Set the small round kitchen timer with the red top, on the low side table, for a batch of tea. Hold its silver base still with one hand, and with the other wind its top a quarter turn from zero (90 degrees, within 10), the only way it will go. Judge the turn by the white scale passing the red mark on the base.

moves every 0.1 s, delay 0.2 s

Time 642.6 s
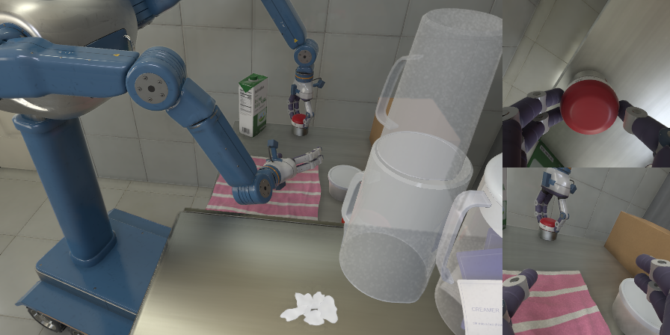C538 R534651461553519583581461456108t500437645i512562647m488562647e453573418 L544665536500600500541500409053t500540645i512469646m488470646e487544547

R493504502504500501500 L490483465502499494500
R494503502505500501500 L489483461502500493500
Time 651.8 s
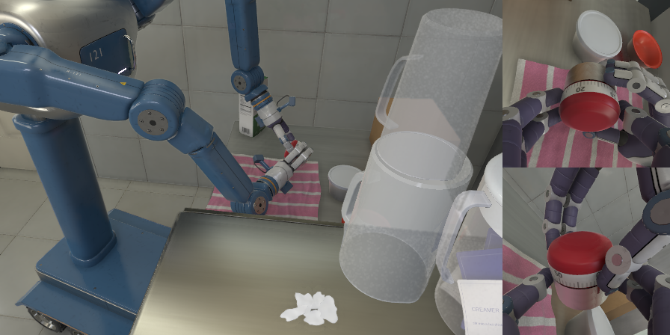C538 R536654466560496580535412469059t500458646i512534647m488534647e451590419 L531652470555574462491459409053t500539645i512468647m488470646e479529502

Rt500524494i500477494m500477494
Rt500534489i500470491m500470491
Rt500534490i500472492m500472492 Lt500473493i500523493m500521494
Rt500535489i500470491m500471491 Lt500490499i500508499m500507499
Lt500501500i500499500m500499500
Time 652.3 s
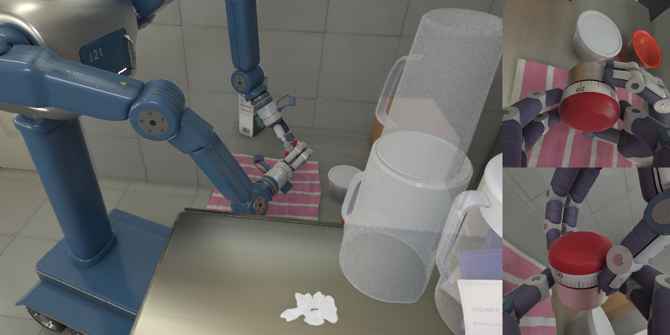C538 R536655466560496580535412469055t500461645i512533646m488532646e451590419 L531652470555574462491459409053t500539645i512468647m488470646e479529502

Lt500503500i500497500m500497500
Lt500505500i500495500m500495500
Lt500509500i500487500m500486500
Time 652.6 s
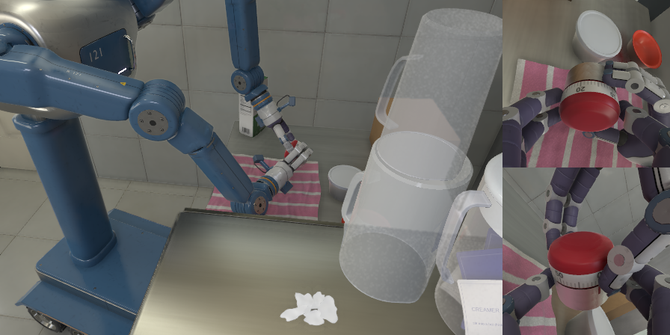C538 R536655466560496580535412469055t500461645i512533646m488532646e451590419 L531652470555574462491459409055t500540645i512468647m488469647e479529502

Lt500506500i500490500m500486500
Lt500501500m500492500
